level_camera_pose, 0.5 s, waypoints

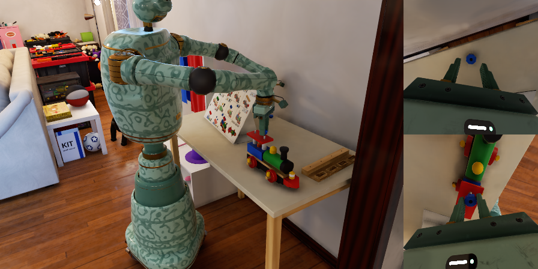R 222 536 1140, 0 100 0, -52 0 -85, 27. L 363 657 1691, 12 99 0, -2 0 -100, 46. Base. Camera 711, -3 43 90, 100 6 0
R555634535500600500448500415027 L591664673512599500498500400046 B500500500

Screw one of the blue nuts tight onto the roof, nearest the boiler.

R556637535501600500448500415000
